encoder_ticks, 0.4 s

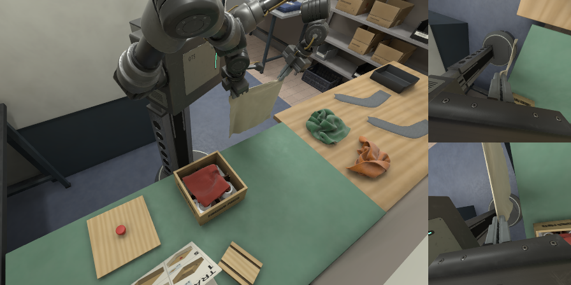R joints 139 7 -111 136 -24 18 -21, 274 19 1129, -14 32 -94, 91 -33 -25, 2. L joints 135 43 -121 126 -65 46 65, 361 258 1130, -32 -16 -93, 91 -33 -26, 2. Torso joints 761. Base. Camera 614 -568 1639, -37 52 -77, 79 62 4
3630,2127,785,3590,1770,2250,1807,2,3582,2537,666,3483,1311,2575,2785,2,761,0,0,2048

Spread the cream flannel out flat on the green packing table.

3629,2129,785,3591,1771,2250,1804,0,3584,2534,666,3480,1307,2576,2782,0,761,0,0,2048
